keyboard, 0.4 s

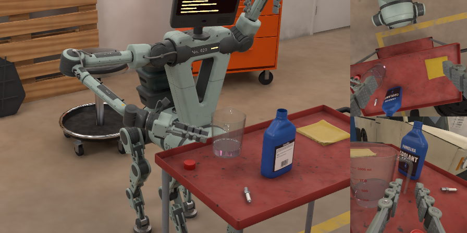R 98 874 1719, 97 21 -16, -17 4 -98, 26. L 317 557 2050, 0 100 0, 84 0 54, 116. Camera 1787, 0 42 91, 100 -1 0

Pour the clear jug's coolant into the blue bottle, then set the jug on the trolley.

R> d48 f10 s7
